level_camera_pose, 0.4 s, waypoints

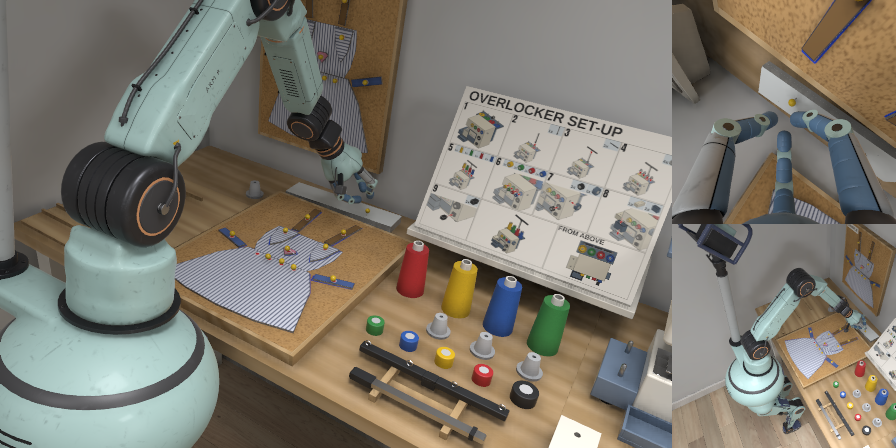R 119 607 1235, 53 79 30, -75 28 60, 18, tips 0 -17 146, 14 9 147, -14 9 146. Base. Camera 668, 5 49 87, 100 -9 0
R530652559553579530425528560018t500500500i500500500m500500500 B500500500

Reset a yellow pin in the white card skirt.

R531653559539589522450500586018i500501500
